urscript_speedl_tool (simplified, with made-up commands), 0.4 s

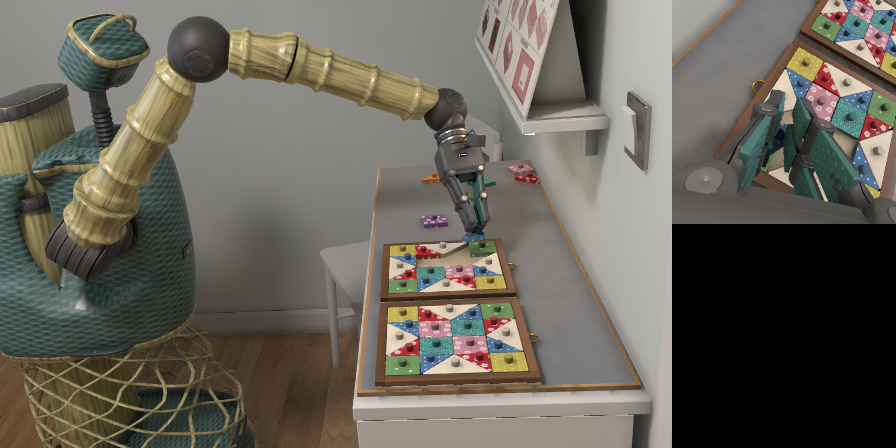R 210 539 1320, 13 73 -67, -98 1 -18, 12. Base. Camera 629, -3 37 93, 100 9 0

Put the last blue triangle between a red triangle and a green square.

speedl(in_tool([-0.032, 0.054, 0.012, -0.41, -0.01, 0.41]), a=5)
rq_move(255)
set_base([0.000, 0.000, 0.000])
